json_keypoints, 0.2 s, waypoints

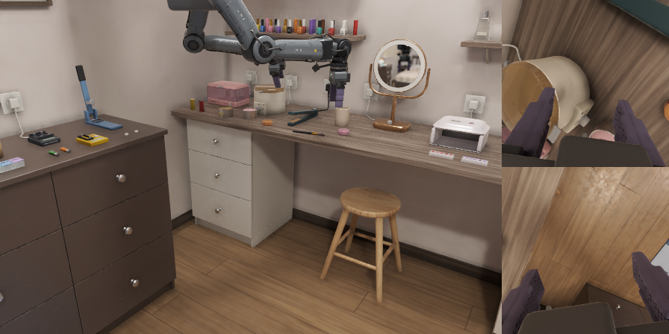R 534 15 209, 0 0 -100, 0 -100 0, 94. L 352 501 208, 24 45 -86, -26 -82 -50, 63. Base. Camera 145 -1602 578, 3 93 -37, 100 -3 0
{"right": {"points": [534.1, 15.4, 328.8, 534.0, 72.3, 208.8, 534.0, -41.7, 208.8]}, "left": {"points": [323.1, 447.3, 311.6, 341.1, 467.2, 187.5, 363.1, 535.4, 229.4]}, "base": [0.0, 0.0, 0.000]}

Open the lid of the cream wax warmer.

{"right": {"points": [534.2, 16.1, 328.8, 534.2, 73.1, 208.8, 534.2, -40.9, 208.8]}, "left": {"points": [273.3, 459.7, 294.6, 300.4, 495.3, 176.8, 323.9, 551.2, 224.2]}, "base": [-0.1, -0.2, 0.000]}
